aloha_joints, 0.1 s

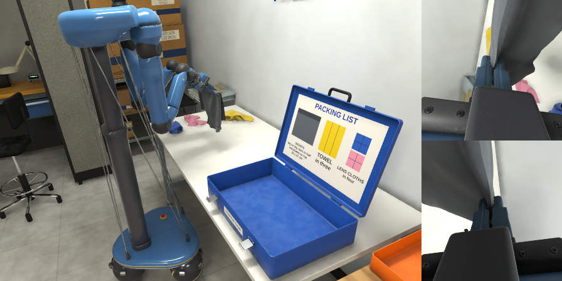R joints -35 -5 144 -26 -94 -68, 449 -74 386, 77 0 -64, 64 1 77, 8. L joints -31 -6 145 -23 -93 -70, 452 95 386, 77 0 -64, -64 0 -77, 6. Torso joints 817. Base. Camera -258 -1532 850, 37 82 -43, 89 -44 -7
[-0.544, -0.112, 2.530, -0.405, -1.616, -1.218, 0.07, -0.617, -0.092, 2.507, -0.462, -1.634, -1.181, 0.08, 0.817, 0.000, 0.000, 0.000]

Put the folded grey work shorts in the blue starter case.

[-0.549, -0.113, 2.530, -0.411, -1.614, -1.216, 0.05, -0.616, -0.095, 2.510, -0.462, -1.630, -1.180, 0.07, 0.817, -0.003, -0.023, -0.002]
